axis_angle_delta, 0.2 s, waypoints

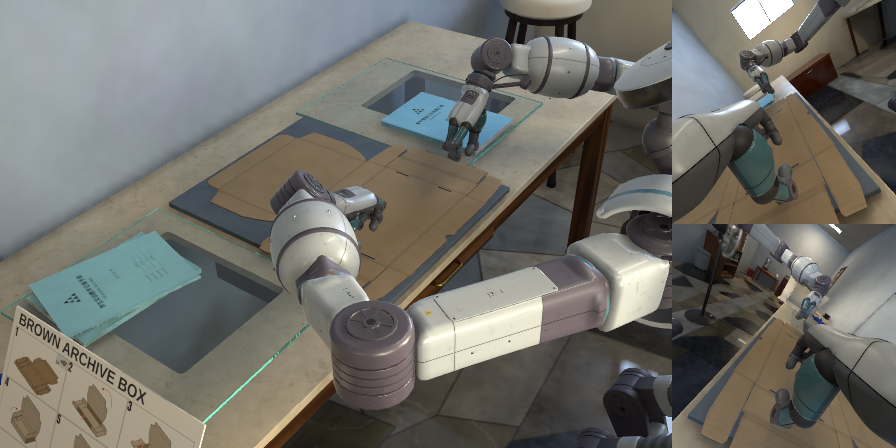R 668 -190 96, 0 24 -97, -2 97 24, 24, tips 24 28 133, 25 88 135, 9 55 94. L 671 195 94, 1 -25 -97, 1 97 -25, 23, tips 24 -28 133, 25 -89 135, 8 -54 93. Base. Camera -128 1264 1102, 51 -63 -59, -79 -61 -4

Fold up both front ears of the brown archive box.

right position: -2.7 -3.1 -3.2; rotation: -0.98 0.00 -0.20 2.6; gripper: 2.4; thumb: 0.0 0.0 0.0; index: 0.0 0.0 0.0; middle: 0.0 0.0 0.1
left position: -2.7 2.9 -3.2; rotation: 1.00 0.00 0.00 3.0; gripper: 2.3; thumb: 0.0 0.0 0.0; index: -0.1 0.0 0.0; middle: 0.1 0.0 0.0
base: 0.0 0.0 0.0
